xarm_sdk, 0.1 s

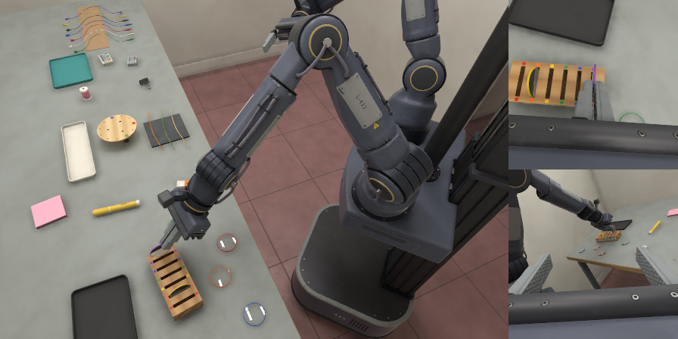R 444 -61 1077, -2 100 -7, 94 -1 -33, 110. L 481 522 889, 35 53 -77, 83 -55 0, 3. Camera 154 777 1609, 26 -58 -78, -90 -43 2
right.set_servo_cartesian([444.2, -60.9, 1077.1, -102.0, -70.3, 12.3])
right.set_gripper_position(850)
left.set_servo_cartesian([481.1, 522.0, 889.3, 179.9, -39.8, 56.6])
left.set_gripper_position(20)

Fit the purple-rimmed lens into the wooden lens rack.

right.set_servo_cartesian([444.5, -60.9, 1077.0, -102.0, -70.3, 12.3])
left.set_servo_cartesian([481.2, 521.5, 876.6, 179.8, -39.8, 56.7])
left.set_gripper_position(0)
